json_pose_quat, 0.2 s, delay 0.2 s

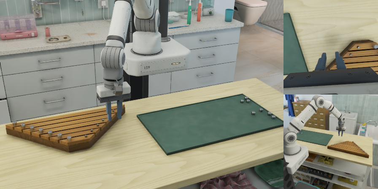R 578 -333 113, 0 -1 -100, -1 -100 1, 26. Base. Camera 1626 -635 746, -83 32 -45, 36 93 1
{"arm": {"position": [0.578, -0.333, 0.113], "rotation": [0.003, 1.000, -0.004, 0.000], "gripper": 0.026}, "base": [0.000, 0.000, 0.000]}

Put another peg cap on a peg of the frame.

{"arm": {"position": [0.583, -0.222, 0.120], "rotation": [0.000, 1.000, -0.003, 0.000]}}
